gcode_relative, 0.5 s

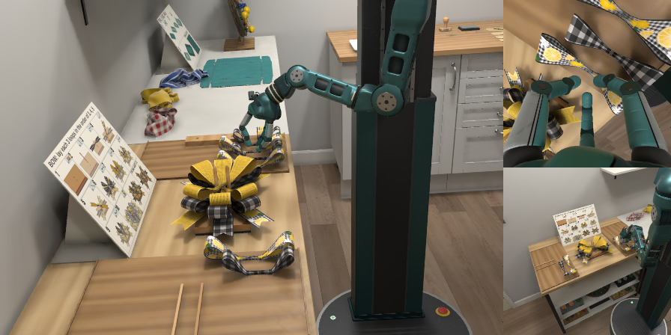R -54 -420 947, -1 -31 -95, 1 95 -31, 24, tips 0 -20 152, 17 10 153, -17 10 152. Base. Camera 1574 -379 1633, -90 -3 -42, 0 100 -7

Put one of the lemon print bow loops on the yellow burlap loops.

G91 G1 X-0.1 Y-0.3 Z-39.7 A0.0 B0.0 C0.5 S23.4
